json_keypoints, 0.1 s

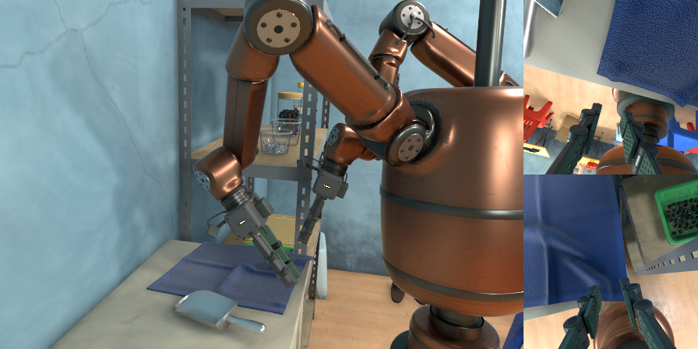R 290 268 882, 22 22 -95, 71 -71 0, 30. L 134 442 880, -44 -43 -79, 71 -71 0, 30. Camera -505 946 1296, 81 -54 -24, -55 -84 4
{"right": {"points": [263.3, 241.5, 996.5, 272.1, 285.6, 882.4, 307.7, 250.0, 882.5]}, "left": {"points": [185.9, 493.9, 974.3, 151.3, 424.0, 879.7, 115.8, 459.6, 879.7]}}

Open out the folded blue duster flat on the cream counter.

{"right": {"points": [263.4, 249.3, 958.5, 272.2, 293.4, 844.4, 307.7, 257.8, 844.5]}, "left": {"points": [199.7, 503.1, 937.0, 163.9, 432.0, 843.8, 128.5, 467.5, 843.7]}}
